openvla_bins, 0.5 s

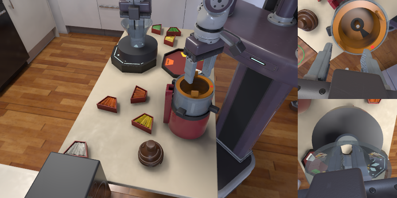R -39 -218 723, 1 69 73, -100 -6 7, 18. L 143 -72 615, -1 69 72, 87 -35 35, 54. Base. Camera 678, 0 -69 -72

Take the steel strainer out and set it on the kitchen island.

128 128 128 128 128 128 60 138 125 139 128 133 134 147 128 128 128
